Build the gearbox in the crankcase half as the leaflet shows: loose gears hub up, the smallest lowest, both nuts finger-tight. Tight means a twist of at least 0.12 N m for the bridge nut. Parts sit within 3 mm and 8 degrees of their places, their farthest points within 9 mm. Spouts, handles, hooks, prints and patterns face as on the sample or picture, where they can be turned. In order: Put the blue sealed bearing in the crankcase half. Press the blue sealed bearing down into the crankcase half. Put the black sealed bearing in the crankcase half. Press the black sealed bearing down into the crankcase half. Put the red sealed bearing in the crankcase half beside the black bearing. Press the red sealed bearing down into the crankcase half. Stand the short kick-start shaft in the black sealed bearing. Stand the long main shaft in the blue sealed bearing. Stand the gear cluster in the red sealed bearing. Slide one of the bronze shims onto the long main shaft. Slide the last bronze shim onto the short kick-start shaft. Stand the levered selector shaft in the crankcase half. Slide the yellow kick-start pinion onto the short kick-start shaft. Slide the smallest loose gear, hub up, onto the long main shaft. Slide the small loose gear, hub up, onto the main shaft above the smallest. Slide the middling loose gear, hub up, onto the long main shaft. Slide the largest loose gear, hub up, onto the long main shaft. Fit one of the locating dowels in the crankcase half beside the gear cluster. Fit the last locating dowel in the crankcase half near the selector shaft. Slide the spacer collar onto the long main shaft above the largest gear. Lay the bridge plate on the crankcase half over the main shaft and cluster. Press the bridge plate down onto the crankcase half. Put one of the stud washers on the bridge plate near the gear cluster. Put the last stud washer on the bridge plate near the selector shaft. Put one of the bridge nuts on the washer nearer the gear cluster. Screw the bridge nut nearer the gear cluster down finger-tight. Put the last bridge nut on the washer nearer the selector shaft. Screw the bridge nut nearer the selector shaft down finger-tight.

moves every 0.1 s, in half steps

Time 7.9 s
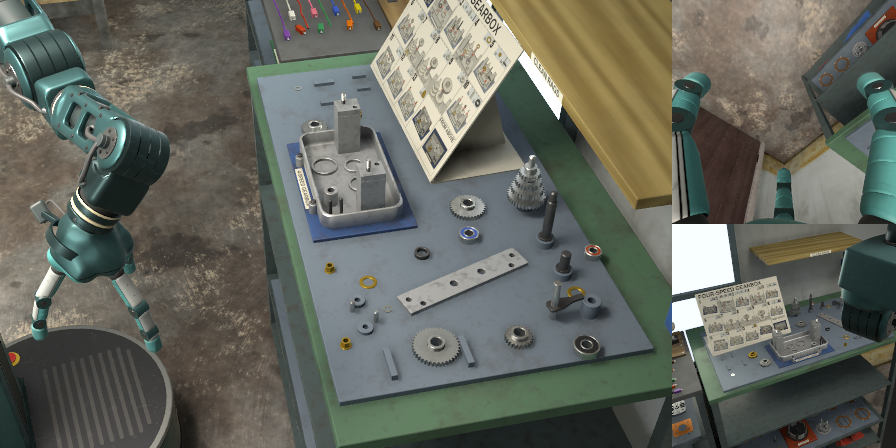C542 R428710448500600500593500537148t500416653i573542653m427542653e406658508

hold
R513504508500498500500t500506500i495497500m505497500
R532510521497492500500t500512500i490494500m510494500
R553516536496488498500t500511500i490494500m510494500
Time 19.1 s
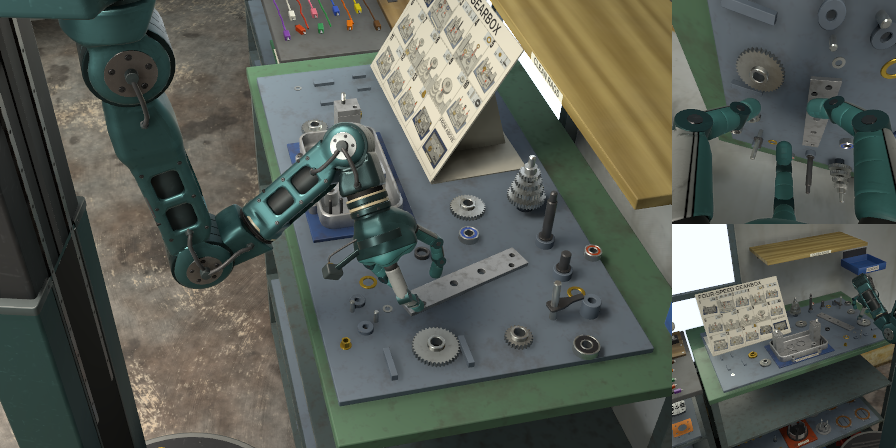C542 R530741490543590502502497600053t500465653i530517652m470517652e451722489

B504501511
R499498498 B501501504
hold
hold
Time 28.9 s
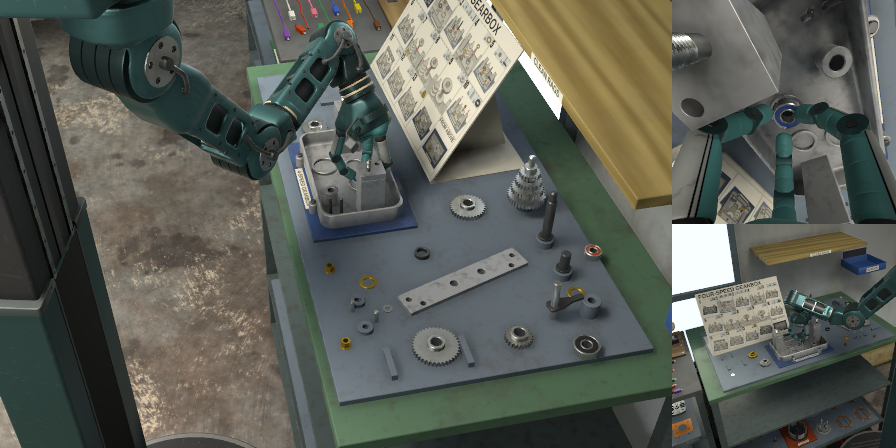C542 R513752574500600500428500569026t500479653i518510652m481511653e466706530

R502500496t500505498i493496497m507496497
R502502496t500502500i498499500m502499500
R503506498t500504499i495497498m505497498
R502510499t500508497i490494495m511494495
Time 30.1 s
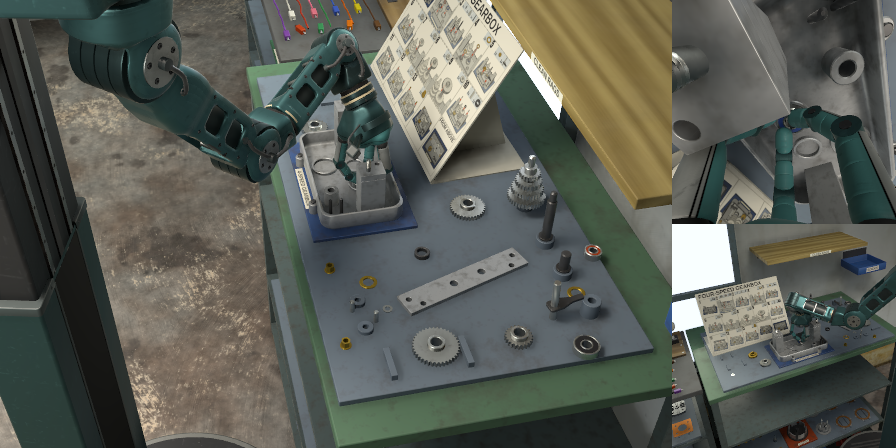C542 R513755573500600501428500569013t500483652i512507650m488507651e466706529

R493528493i508505504m492505504
R493530493i509505505m491505505
Ri510506505m491505505
R495518496i511506506m490506505
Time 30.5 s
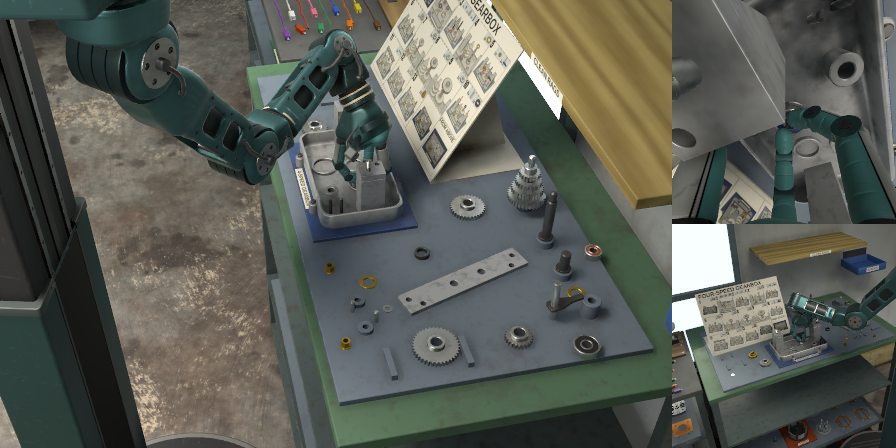C542 R513755573502600502428500569013t500483652i511506650m488507650e466707529

R497508500i512507506
R498502501i513507506m489506505
R498500501m490506505
R498502501i510506504
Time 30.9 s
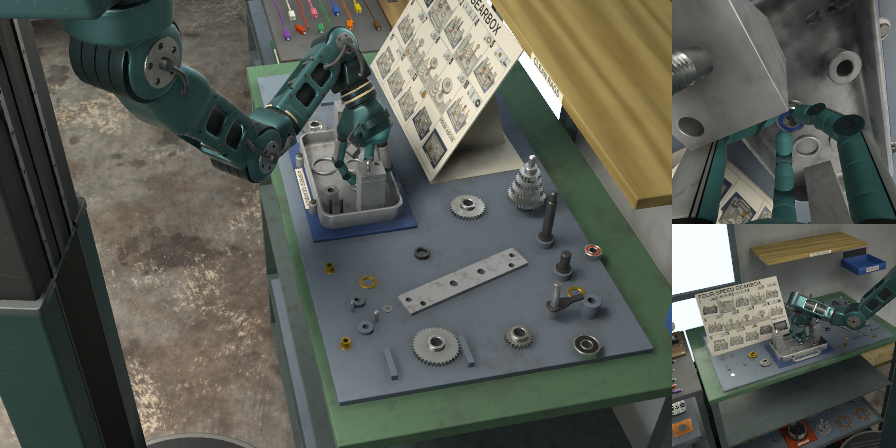C542 R513755573500600501428500569023t500483652i517510654m480511654e466707529

Rm499501501
Ri506503502m506497497
Ri505503502m507496497
R497502500t500497500i507504502m504498497
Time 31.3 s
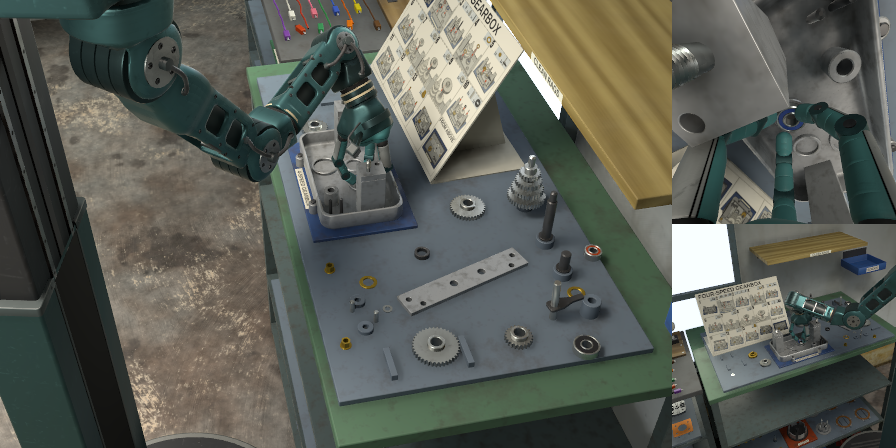C542 R513754573500600500428500569023t500483652i519511654m482511654e466706529

R499484498502500499500t500492500i512507501m496502499
R503462498505500496500t500486500i512507499m490506499
R516448495509502496500t500483500i509505497m486508500
R531446492513502498500t500487500m488507500
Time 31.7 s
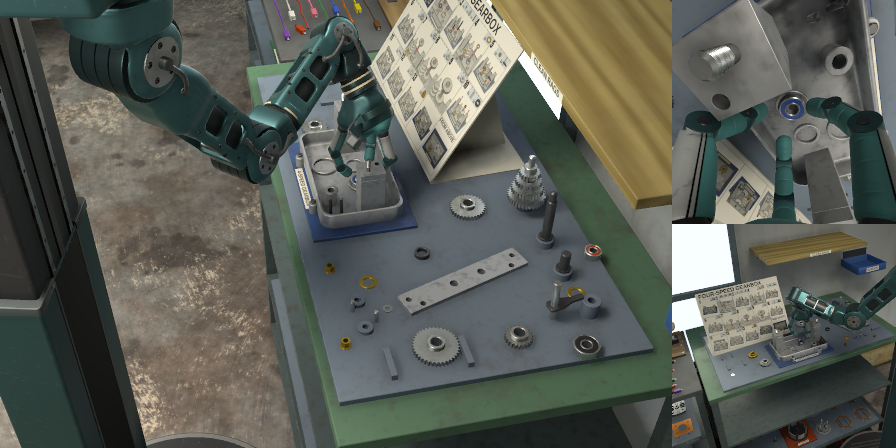C542 R515747573502600504428499570046t500470653i531518654m475514652e467707528

R557452486514502499500t500492500
R583462482516502501500
R598476481515502504500
R601490479514502505500
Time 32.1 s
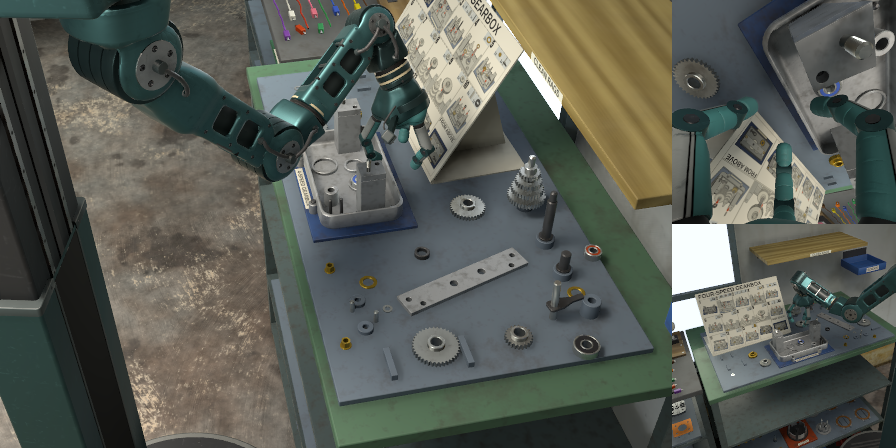C542 R531739570501599516429490570059t500462653i533519653m468519653e477703527

R603496475512504506500
R599498470510504510500
R593500458509502513500
R581500441507502513500
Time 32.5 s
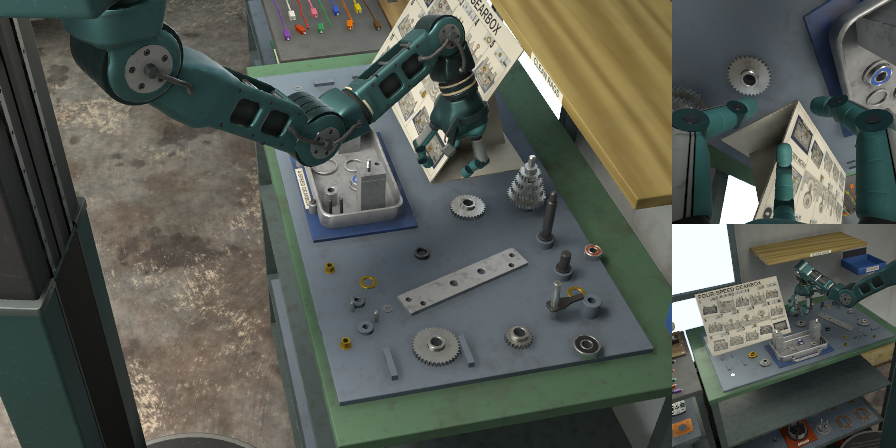C542 R552739563493597523432478570060t500462653i533519653m467519653e492693524

R548500430502502513500
R516500427501500514500
R500500438499500513500
R496498454499500508500
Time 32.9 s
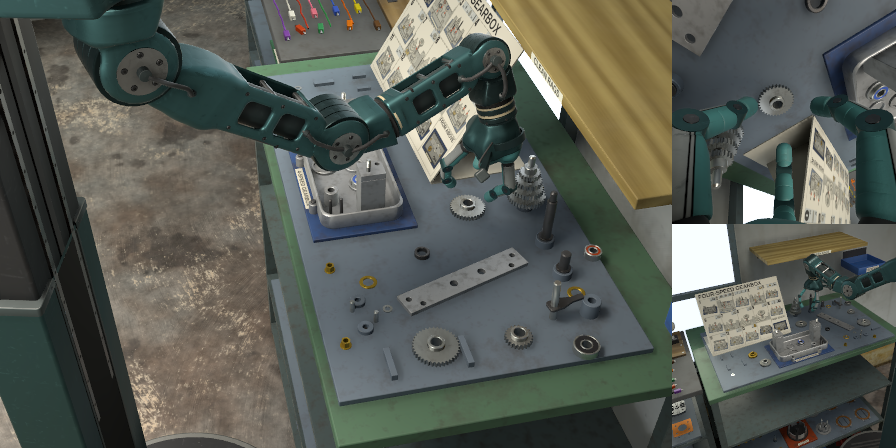C542 R559739549484596525435471570060t500462653i533519653m467519653e499691517

R498498477499500506500
hold
R500502500
hold
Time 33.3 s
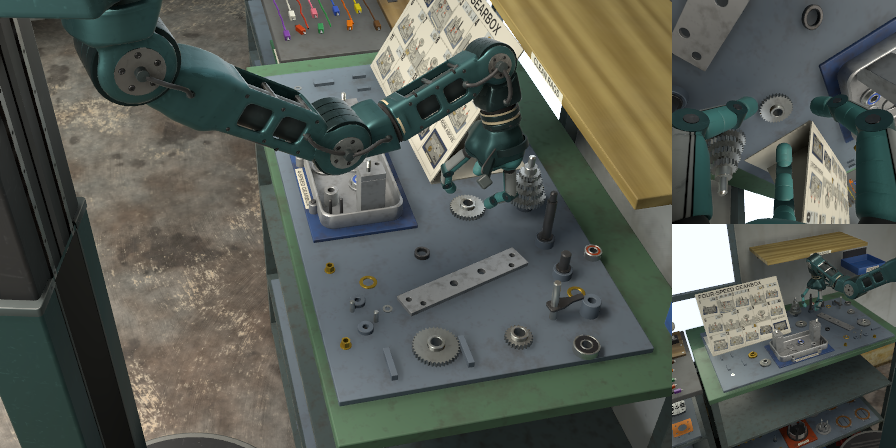C542 R558739545480595524436469570060t500462653i533519653m467519653e500691515

hold
R500508500e498510501
R500526500e500526500
R500542500e498540501
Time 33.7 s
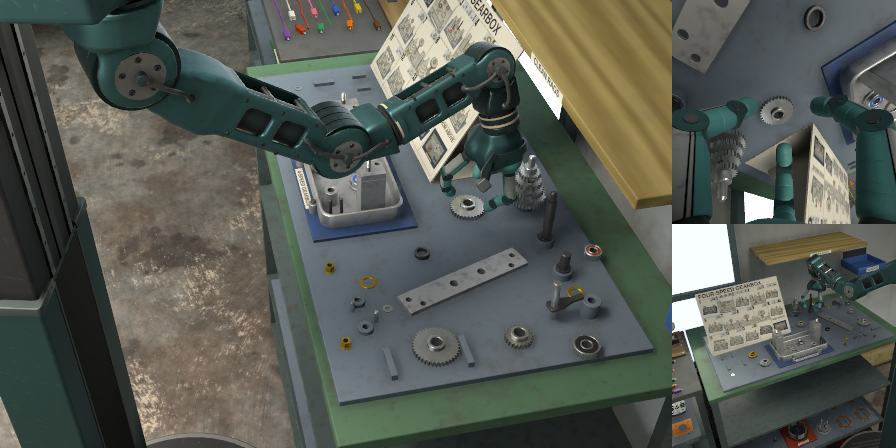C542 R558741545481595524436469570060t500462653i533519653m467519653e500694515

R500550500e498544501
R500550500e498544501
R500544500e500542500
R500538500e500540500
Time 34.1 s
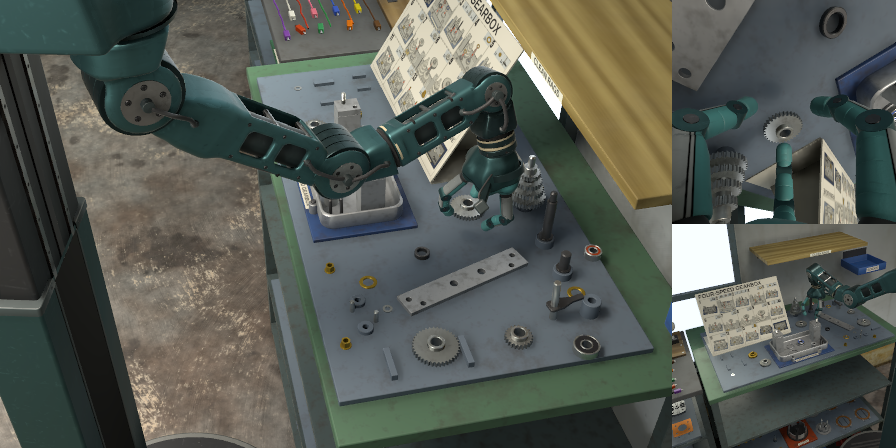C542 R558752545481595524436469570060t500462653i533519653m467519653e500703515

R500528500e501538502
R500512500e501524502
hold
hold
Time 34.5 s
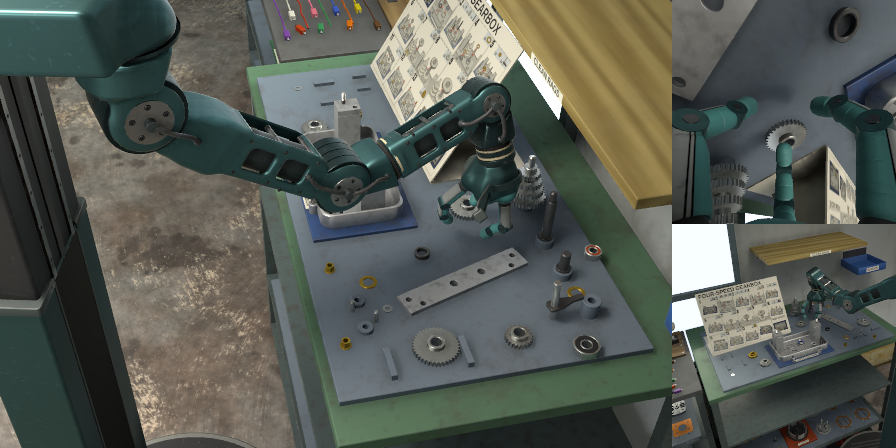C542 R558756545481595524436469570060t500462653i533519653m467519653e500709515

hold
hold
R499478498503500493500
R498454497504498485500
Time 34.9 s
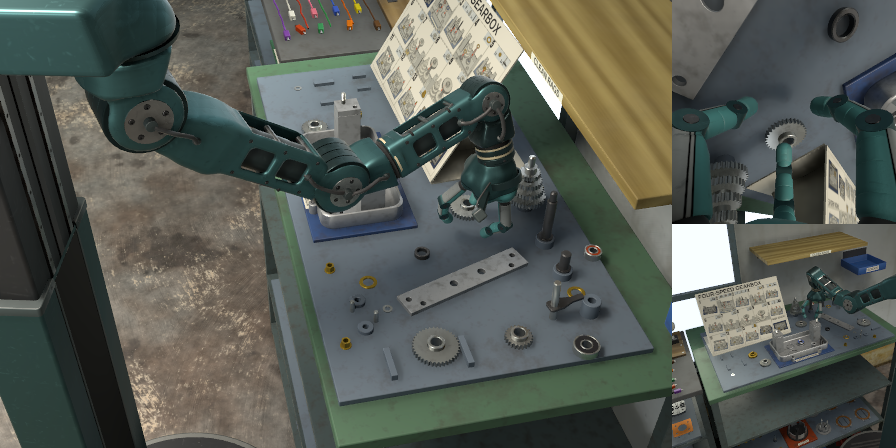C542 R558755545481595524436469570060t500462653i533519653m467519653e499709515

R495434489506498481500
R491420477503498480500
R488418457500496480500
R487428438499494481500
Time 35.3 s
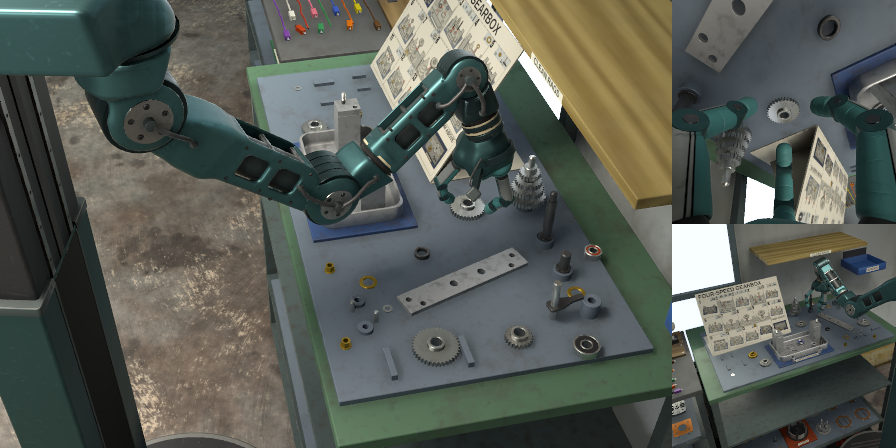C542 R557737540497596527430479568060t500462653i533519653m467519653e496714512

R483452418497492482500
R482474407493492483500
R490490401489492485500
R503496399488490487500
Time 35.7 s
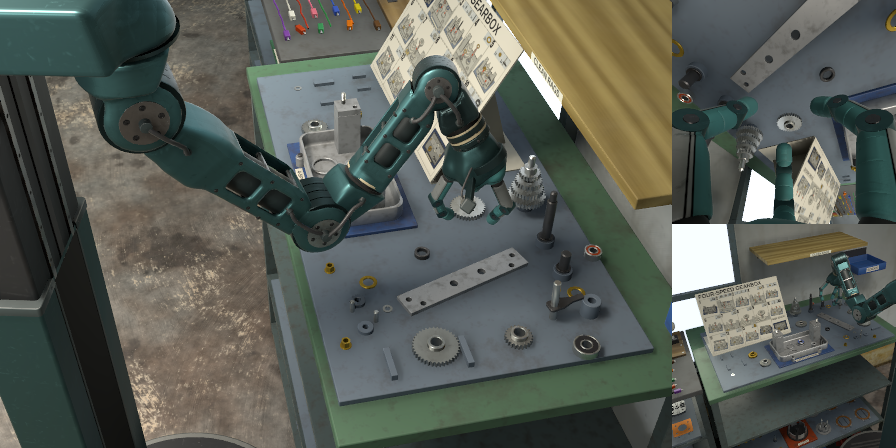C542 R554730523508597524425490565060t500462653i533519653m467519653e492720504

R524500404486490488500
R544502411486490488500
R560500419486490491500
R572500428485490493500
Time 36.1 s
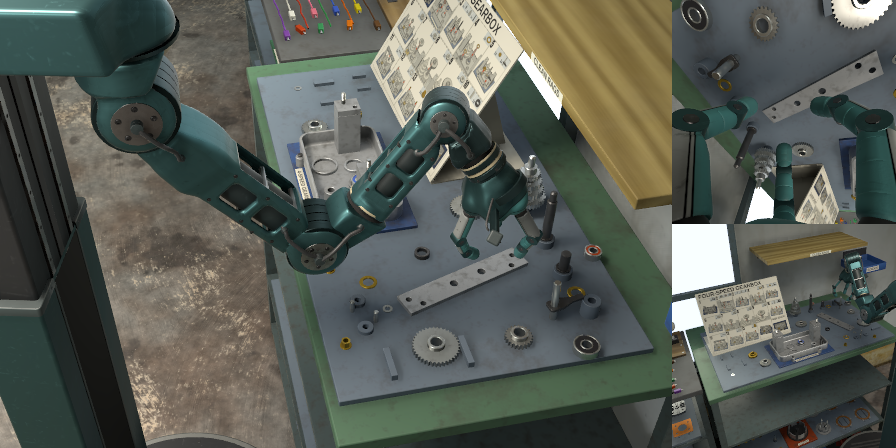C542 R563730500515598514419505558060t500462653i533519653m467519653e494721495

R583500437485490496500
R586504445487490499500
R586516448488492501500
R582530450490492503500
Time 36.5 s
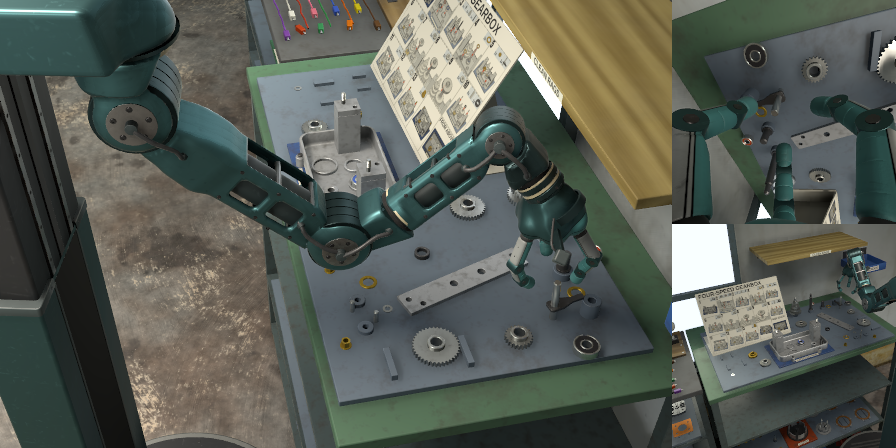C542 R581732487515599505415510551060t500462653i533519653m467519653e503713489

R573548457492492506500
R563566464493492507500
R544576478494494509500
R526574488497494510500
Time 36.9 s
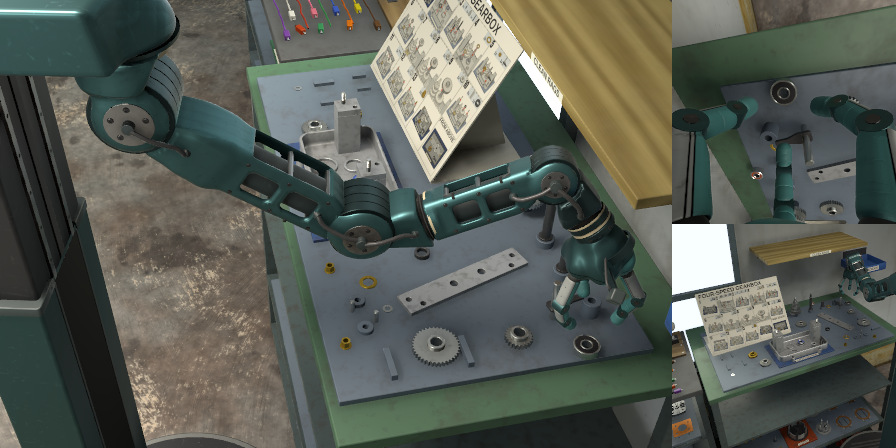C542 R594745478508600500411506546060t500462653i533519653m467519653e510704486

R513562498498496511500
R506546501498498511500
R501524502
hold
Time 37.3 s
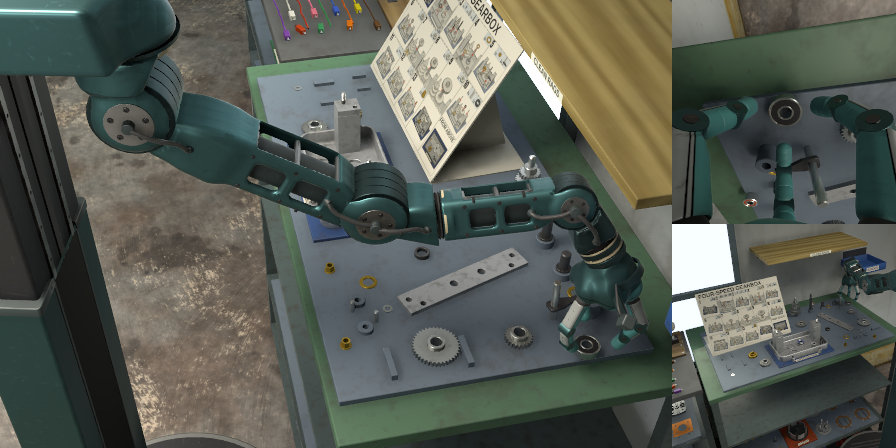C542 R596755478500600500410500544060t500462653i533519653m467519653e514698486

R498500501500500500500
hold
hold
R500514500t500503500i497498500m503498500
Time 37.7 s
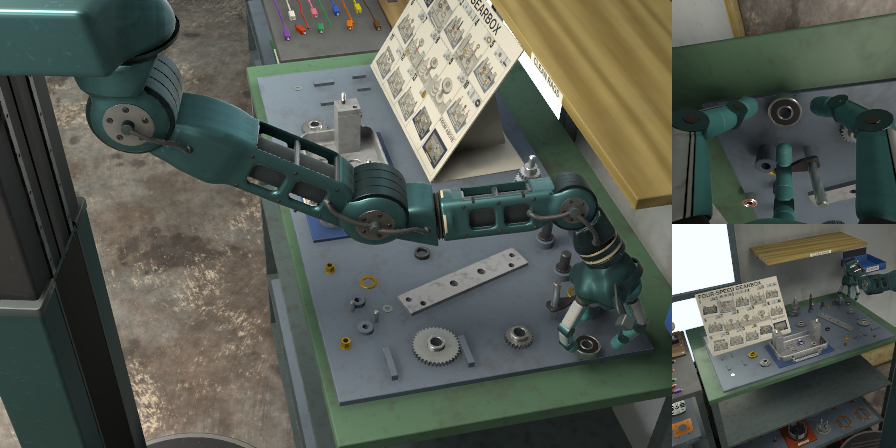C542 R596755478500600499410500544060t500462653i533519653m467519653e514698486

R500528500t500505500i495497500m505497500
R500528500t500505500
R501522502t500505500i495497500m505497500
R501514502t500505500i495497500m505497500
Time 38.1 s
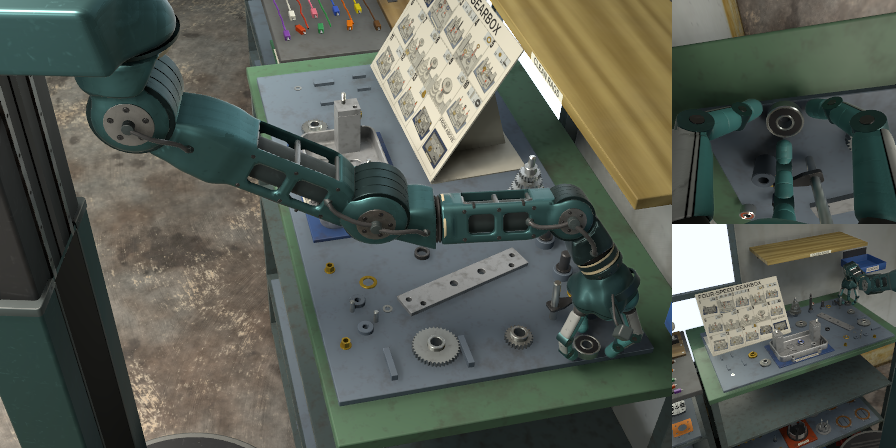C542 R596760478500600499410500544050t500467653i529517653m472516653e514697486

R500506500t500505500m505497500
R500502500t500505500i495497500m505497500
Rt500505500i495497500m505497500
Rt500505500i499500500m500500499
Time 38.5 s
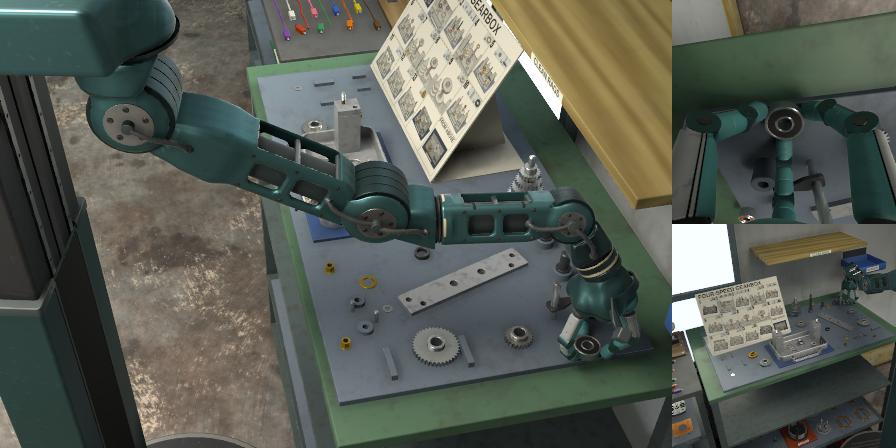C542 R596762478500600499410500544039t500473653i524514653m477514653e514697486

Rt500503499i496498498m504498498
Rt500508496i488493494m512493494
Rt500514493i480488490m520488490
Rt500516493i478488489m522488489
